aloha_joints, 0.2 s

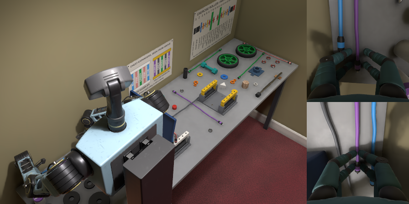R joints 45 19 -72 51 57 -64 40, 507 -162 15, 1 4 -100, 99 -13 0, 1, tips 18 -9 132, 19 8 132, -19 11 130, -19 -13 130. L joints 37 12 -38 42 35 -70 16, 526 208 15, 0 -5 -100, -100 -3 0, 24, tips 19 20 131, 19 -20 131, -19 -20 130, -19 20 131. Torso joints 833. Base. Camera -538 477 1447, 48 -55 -68, -76 -65 0
[0.646, 0.214, -0.664, 0.740, 0.611, -1.226, 0.284, 0.21, 0.019, 0.020, 0.131, 0.019, -0.020, 0.131, -0.019, -0.020, 0.130, -0.019, 0.020, 0.131, 0.787, 0.326, -1.254, 0.886, 0.994, -1.111, 0.692, 0.01, 0.018, -0.009, 0.132, 0.019, 0.008, 0.132, -0.019, 0.011, 0.130, -0.019, -0.013, 0.130, 0.833, 0.000, 0.000, 0.000]

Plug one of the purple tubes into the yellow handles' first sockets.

[0.649, 0.209, -0.663, 0.725, 0.614, -1.216, 0.276, 0.13, 0.019, 0.016, 0.131, 0.019, -0.015, 0.131, -0.019, -0.016, 0.130, -0.019, 0.016, 0.131, 0.787, 0.321, -1.253, 0.875, 0.996, -1.108, 0.686, 0.00, 0.018, 0.020, 0.113, 0.019, -0.031, 0.101, -0.019, -0.025, 0.105, -0.019, 0.024, 0.105, 0.832, 0.000, 0.000, 0.000]
